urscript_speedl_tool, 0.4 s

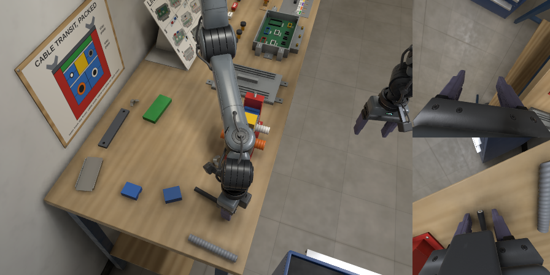R 73 881 376, 0 100 0, -53 0 -85, 47. L 493 774 577, 0 100 0, -99 0 13, 70. Base. Camera 894, 0 81 58, 100 0 0

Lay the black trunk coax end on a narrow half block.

speedl(in_tool([0.001, 0.002, 0.001, 0.00, 0.00, 0.00]), a=5) # right
rq_move(242) # right
speedl(in_tool([0.000, 0.000, 0.000, 0.00, 0.00, 0.00]), a=5) # left
rq_move(66) # left
set_base([0.000, 0.000, 0.000])
